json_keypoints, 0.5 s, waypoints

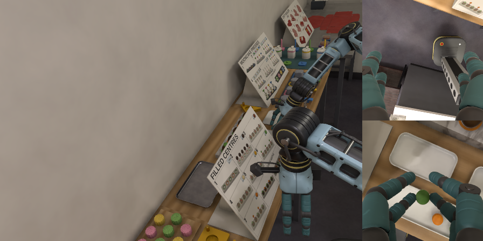R 430 -308 930, 50 7 -87, 14 -99 0, 18, tips 19 -17 131, 19 17 131, -19 18 132, -19 -18 132. L 393 380 1225, 0 0 -100, 0 -100 0, 112, tips 19 66 131, 19 -66 131, -19 -66 131, -19 66 131. Base. Camera 427 865 1823, 30 -77 -56, -95 -23 -19
{"right": {"points": [370.4, -315.8, 1033.4, 427.4, -289.1, 929.5, 432.6, -326.6, 929.6], "thumb": [18.6, -17.5, 131.3], "index": [18.6, 16.5, 131.0], "middle": [-18.6, 18.3, 131.8], "ring": [-18.6, -17.8, 131.5]}, "left": {"points": [393.3, 380.2, 1345.0, 393.2, 314.2, 1225.1, 393.1, 445.9, 1224.9], "thumb": [18.6, 66.1, 131.0], "index": [18.6, -66.1, 131.0], "middle": [-18.6, -66.1, 131.0], "ring": [-18.6, 66.1, 131.0]}, "base": [0.0, 0.0, 0.000]}

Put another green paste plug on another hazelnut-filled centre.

{"right": {"points": [504.5, -328.6, 1048.3, 561.4, -301.9, 944.4, 566.7, -339.0, 944.5], "thumb": [18.6, -16.8, 130.6], "index": [18.6, 16.8, 131.1], "middle": [-18.6, 15.5, 131.0], "ring": [-18.6, -15.1, 131.3]}, "left": {"points": [394.7, 380.0, 1344.6, 394.5, 314.0, 1224.7, 394.4, 445.7, 1224.6]}, "base": [0.1, 0.0, 0.000]}
